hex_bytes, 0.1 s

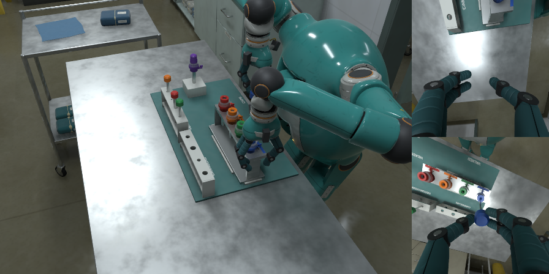R 134 616 905, 2 100 -2, 69 -3 -72, 17, tips 0 -17 145, 12 17 146, -12 18 146. L 130 695 706, 0 100 0, 99 1 15, 32, tips 0 25 145, 12 -24 147, -12 -24 146. Base. Camera 945, 0 65 76, 100 0 0

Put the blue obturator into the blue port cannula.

7F97FF84E800800800F9E800800800800800800800800800800800800800800800BFB800800800800800800800800800800800800
